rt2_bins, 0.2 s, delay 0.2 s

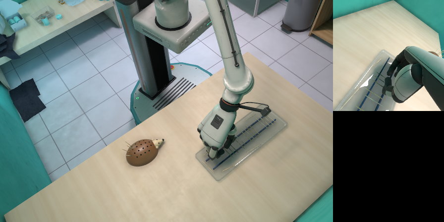R 607 -339 13, 14 11 -98, -9 -99 -12, 0, tips 24 53 155, 26 81 157, 9 62 106, -14 58 94, -30 56 84. Base. Camera 821 -728 954, -44 34 -83, 73 68 -11

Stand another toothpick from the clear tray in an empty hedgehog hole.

0 127 129 127 128 128 128 254 128 128 128 128 128 128 128 128 128 128 128 128 128 128 128 128 128 128
